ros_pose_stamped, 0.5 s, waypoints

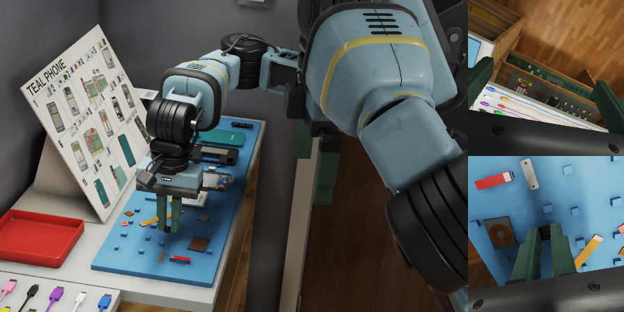R 499 -166 48, 0 0 -100, 96 -28 0, 12. L 331 157 335, 0 0 -100, 0 100 0, 110. Base. Camera 538 923 744, -12 -88 -45, -99 10 7
right_pose: {position: {x: 0.4992, y: -0.1656, z: 0.0478}, orientation: {x: -0.801, y: -0.598, z: 0.001, w: 0.001}}
right_gripper: {position: 0.0122}
left_pose: {position: {x: 0.3306, y: 0.1572, z: 0.3348}, orientation: {x: 0.000, y: -1.000, z: 0.001, w: 0.000}}
left_gripper: {position: 0.1100}
base: {forward: 0.0000, left: 0.0000, turn_left: 0.000}

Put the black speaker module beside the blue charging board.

right_pose: {position: {x: 0.4392, y: -0.2800, z: 0.0563}, orientation: {x: -0.961, y: -0.277, z: 0.002, w: 0.003}}
right_gripper: {position: 0.0094}
left_pose: {position: {x: 0.3304, y: 0.1567, z: 0.3349}, orientation: {x: 0.000, y: -1.000, z: 0.000, w: 0.000}}
